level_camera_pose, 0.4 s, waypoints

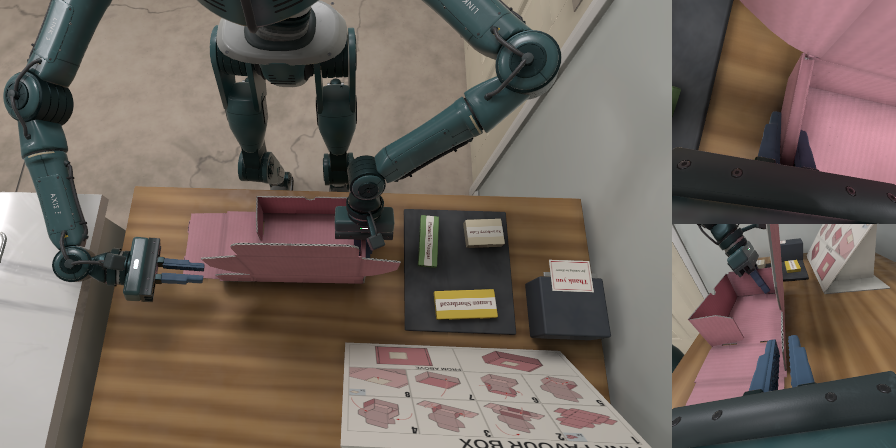R -287 830 184, 95 32 -1, 3 -13 -99, 13. L 33 897 234, -1 90 -44, -100 0 3, 8. Base. Camera 920, -2 95 32, 100 3 0
R428707296595532499503487401013 L508724309499590456400500503008 B500500500

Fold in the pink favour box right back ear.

R426714291581558501533455417006 L508725309499589455400500503000
